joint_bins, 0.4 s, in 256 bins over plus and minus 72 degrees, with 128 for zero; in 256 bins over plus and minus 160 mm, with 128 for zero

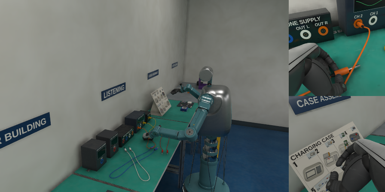R joints 12 48 11 131 26 -75 102, 521 -382 1086, 73 42 -55, 50 -87 0, 7, tips 18 31 106, 18 63 108, 6 44 74. L joints 17 45 -14 86 70 -44 14, 524 328 817, 6 -54 -84, -99 -11 0, 2, tips 18 -34 106, 19 -57 107, 7 -44 69. Torso joints 314. Base. Camera -97 1973 1710, 36 -89 -26, -93 -38 1

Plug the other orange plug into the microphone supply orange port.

128 128 128 128 128 128 128 21 128 128 128 128 128 128 128 128 128 125 130 131 139 113 126 151 0 127 132 131 127 125 131 128 128 124 128 128 128 128
